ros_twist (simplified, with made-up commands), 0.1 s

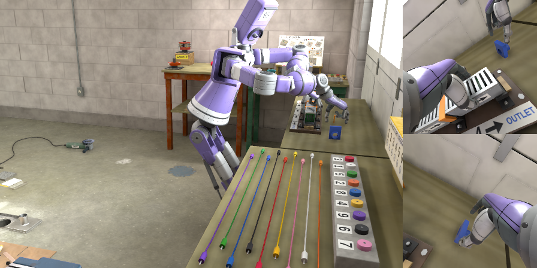R 578 -191 984, 0 17 -99, 100 3 0, 49, tips 15 3 124, 15 90 125, 6 44 74, -10 40 66. L 452 -28 975, 1 -3 -100, -100 -1 -1, 48, tips 15 -14 125, 24 -77 125, 6 -77 125, -10 -43 56. Base. Camera 477 -2107 1499, -27 91 -31, 96 29 0

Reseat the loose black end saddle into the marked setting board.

right_twist: {linear: {x: 0.000, y: 0.000, z: 0.000}, angular: {x: 0.00, y: 0.00, z: 0.00}}
right_gripper: {position: 0.049}
right_thumb: {thumb_x: 0.000, thumb_y: 0.000, thumb_z: 0.000}
right_index: {index_x: 0.000, index_y: 0.000, index_z: 0.000}
right_middle: {middle_x: 0.000, middle_y: 0.000, middle_z: 0.000}
right_ring: {ring_x: 0.000, ring_y: 0.000, ring_z: 0.000}
left_twist: {linear: {x: 0.002, y: -0.001, z: -0.017}, angular: {x: 0.00, y: 0.00, z: 0.00}}
left_gripper: {position: 0.033}
left_thumb: {thumb_x: 0.000, thumb_y: 0.000, thumb_z: 0.000}
left_index: {index_x: 0.000, index_y: 0.000, index_z: 0.000}
left_middle: {middle_x: 0.000, middle_y: 0.000, middle_z: 0.000}
left_ring: {ring_x: 0.000, ring_y: 0.000, ring_z: 0.000}
cmd_vel: {linear: {x: 0.000, y: 0.000}, angular: {z: 0.00}}
